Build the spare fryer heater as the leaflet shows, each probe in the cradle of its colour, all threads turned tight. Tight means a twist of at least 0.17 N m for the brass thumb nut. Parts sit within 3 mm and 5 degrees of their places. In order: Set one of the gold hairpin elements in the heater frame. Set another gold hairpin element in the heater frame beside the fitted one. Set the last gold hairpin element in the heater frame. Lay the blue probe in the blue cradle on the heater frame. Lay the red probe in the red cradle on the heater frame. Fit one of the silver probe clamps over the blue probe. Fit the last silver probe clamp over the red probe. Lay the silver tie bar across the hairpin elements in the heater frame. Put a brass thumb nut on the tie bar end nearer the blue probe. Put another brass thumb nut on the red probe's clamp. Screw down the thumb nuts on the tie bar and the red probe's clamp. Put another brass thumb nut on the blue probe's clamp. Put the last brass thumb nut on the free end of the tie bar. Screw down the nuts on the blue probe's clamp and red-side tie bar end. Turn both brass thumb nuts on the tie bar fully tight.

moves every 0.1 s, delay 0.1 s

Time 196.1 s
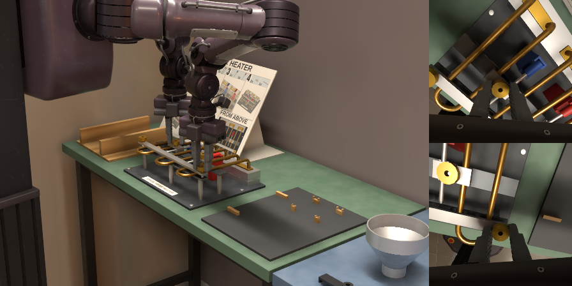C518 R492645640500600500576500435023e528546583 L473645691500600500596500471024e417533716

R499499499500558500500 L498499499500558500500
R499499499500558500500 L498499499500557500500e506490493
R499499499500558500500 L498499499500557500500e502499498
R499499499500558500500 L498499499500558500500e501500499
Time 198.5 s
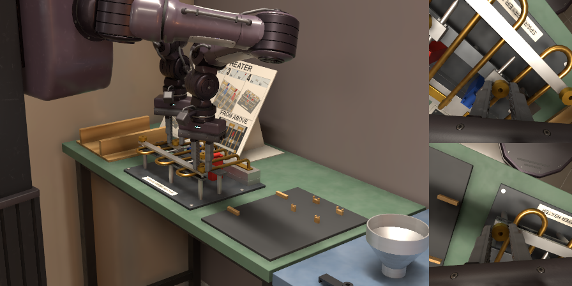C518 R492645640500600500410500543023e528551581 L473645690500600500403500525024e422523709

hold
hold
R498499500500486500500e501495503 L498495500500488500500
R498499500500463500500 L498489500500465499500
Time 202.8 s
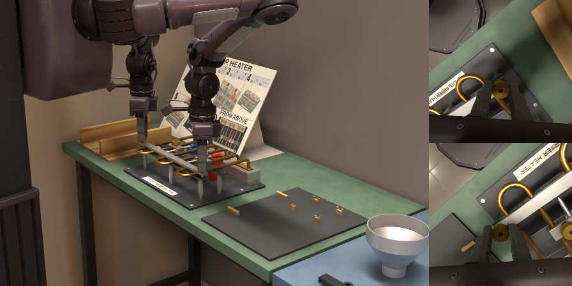C518 R492645640499600500504500600024e527533590 L449645697499600500519500598023e389549728

R499499499500558500500 L499499500500552499500
R499499499500558500500 L499499499500552500500
R499499499500558500500e502508497 L499499499500552500500
R499499498500557500500 L499499499500552500500
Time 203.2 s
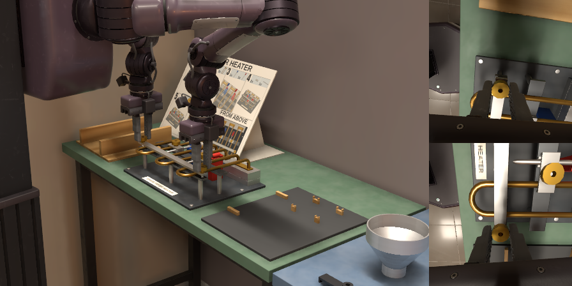C518 R492645640500600500581500559024e528539587 L450645698500600500583500555023e391545728

R499499498500558500500 L499499499500552499500e506487499
R499499498500558500500 L499499499500551499500
R498499498500558500500 L499499499500551500500
R498499498500558500500e500507498 L499499499500551500500
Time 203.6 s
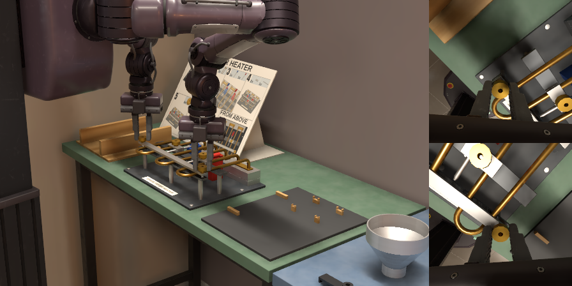C518 R492645640500600501597500474024e528543585 L450645698500600500598500479023e393539728

R498499498500558501500 L499499499500551500500
R498499498500558501500 L499499499500552500500
R497499499500558501500e499507500 L499498499500552500500e509486496
R498498499499558501500 L499498499500551500500e503493499
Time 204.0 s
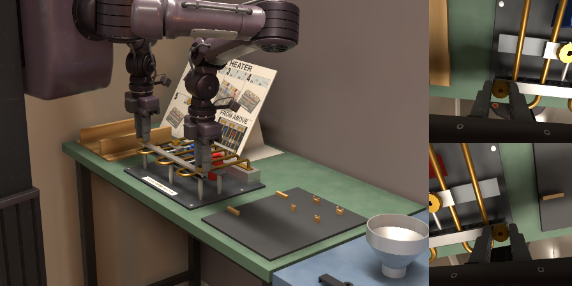C518 R492645640501600501540500408024e528546583 L450645698500600500553500415023e395535727

R498498499500558501500 L499498500500551500500
R498499499500558500500 L499498500500551500500e500501500
R498499499500559500500 L499498500500552500500
R499499499499559500500e499505501 L499498500499552500500e501499499
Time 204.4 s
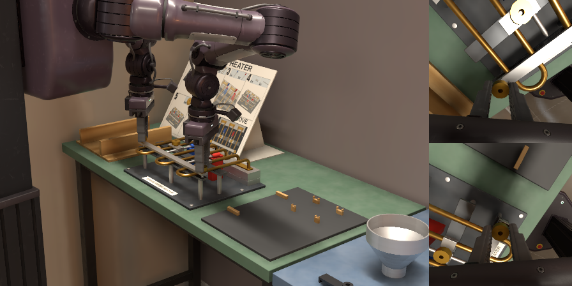C518 R492645640500600500454500411025e528549582 L450645697500600500477500403023e396533727

R499499499499558500500e500496505 L499498500500552500500e500501500
R498499499500559500500 L499498500500552500500e499501501
R498499499500559500500 L499499500500553500500e501502500
R498499499500559500500 L499499499500552500500
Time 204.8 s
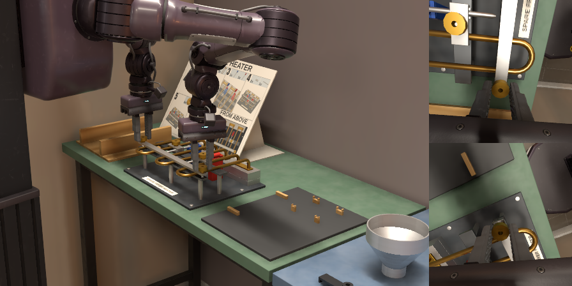C518 R492645640500600500402500481024e528550582 L450645697500600500415500448024e396533727

R498499499500546500500 L499499499500540500500
R498500499500521501500 L499499499500520500500
L499499500
hold
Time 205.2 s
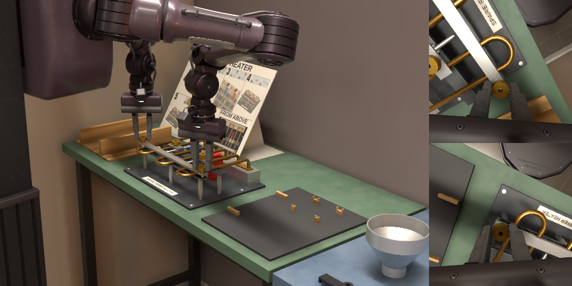C518 R492645640500600500409500542024e527552581 L450645697500600500400500502024e398531726

R499500500500501500500
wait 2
R499500500500514500500e500499503 L499499500500513500500
R499500500500525500500 L499499500500525500500
R499500500500518500500 L499499500500518500500
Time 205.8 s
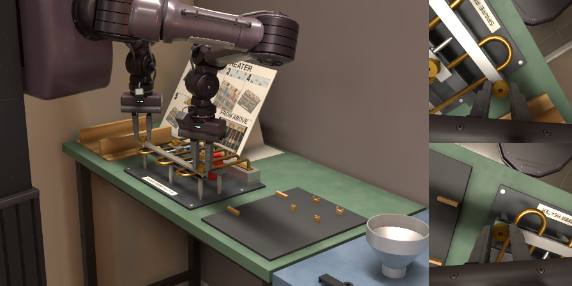C518 R492645640500600500413500550024e527552581 L450645697500600500401500510024e398530726

R498499499500507500500 L499499499500507500500
hold
hold
hold
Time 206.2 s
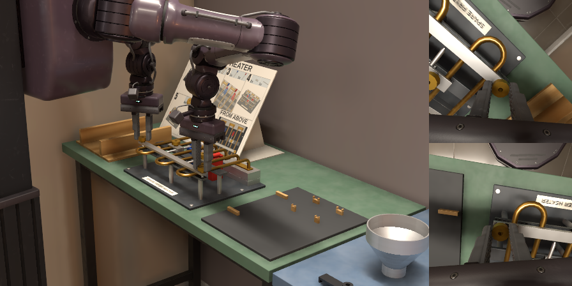C518 R492645640500600499423500564024e527553581 L450645698500600500403500525024e398529725

hold
R499499500500500500516 L499499499500501500516
hold
hold
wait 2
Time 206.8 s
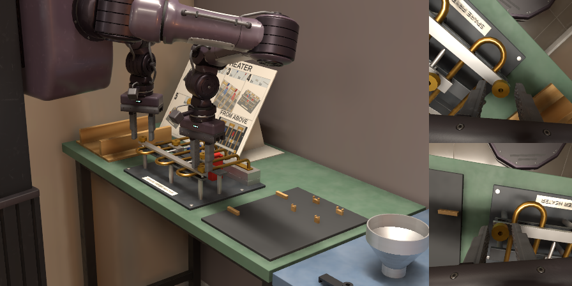C518 R492645640500600499423500564039e527553581 L450645697500600500403500526040e399529725

hold
R499495499e501495501 L499495500
R499486499e502487502 L499486500
R503481496500495500500e503477499 L499480505500495499500
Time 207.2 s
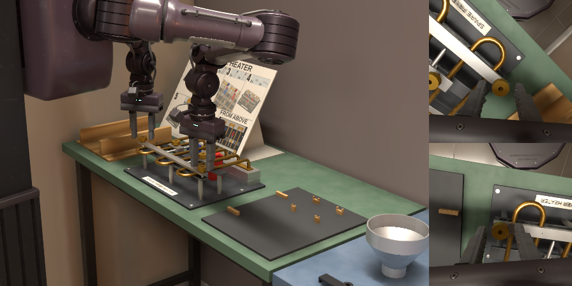C518 R492643640500600500423500564040e527552581 L450643698499600500404499526040e398529725

R510480491500488500500e503473490 L499480515500487499500
R519481485500479500500e501479478 L499482527500478500500
R528483480500470500500e499485467 L500483537500470500500
R534484476500465500500 L500484542500466500500
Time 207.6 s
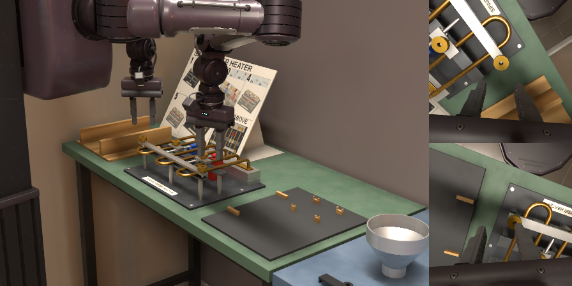C518 R498635635500600500409500543040e528542575 L450635706500600500400500501040e392525727

R535483475500463500500 L501484544500465500500
R534484475500464500500 L500485543500465500500
R533485476500465499500 L500485542500465500500
R529486478499468499500 L499486538500469500500
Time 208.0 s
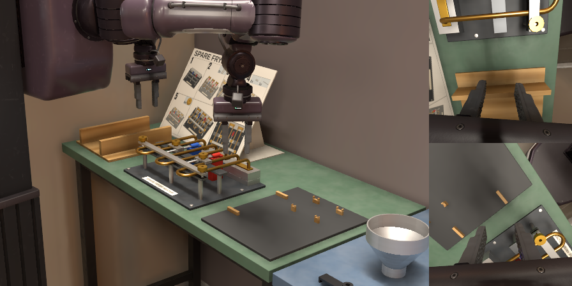C518 R514628624499600500401500489040e525538556 L451628726500600500414500449040e385524728

R524488482499473499500 L499488532500474500500
R518491487500480500500 L499491525500480500500
R513493491500486500500 L499494517501486500500
R507496494500492499500 L499496510501492500500
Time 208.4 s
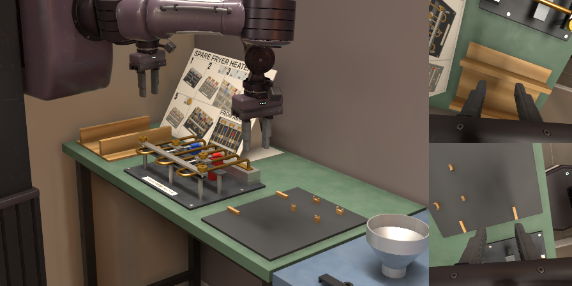C518 R524623617500600500411500453040e521537546 L451623739500600499439499421040e383525729

R502498497500497499500
hold
hold
hold
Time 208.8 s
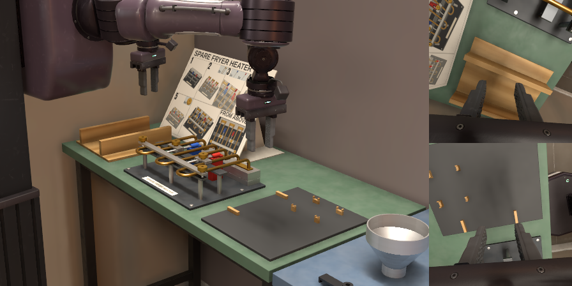C518 R526623616500600500414500449040e521537545 L451623741500600500442500418040e383525729

hold
hold
hold
hold
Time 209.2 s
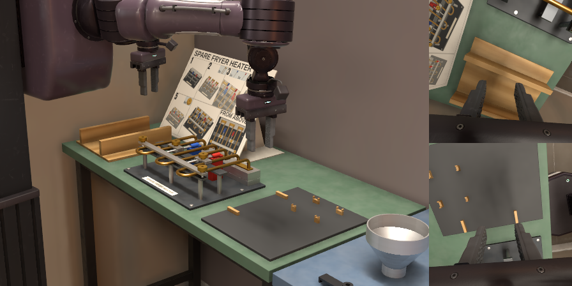C518 R526623616500600500414500449040e521537545 L451623741500600500442500418040e383525729

hold
hold
hold
hold
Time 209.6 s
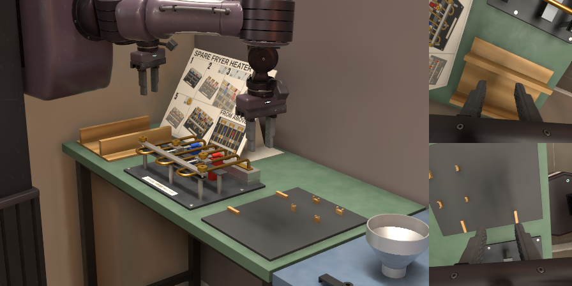C518 R526623616500600500414500449040e521537545 L451623741500600500442500418040e383525729

done
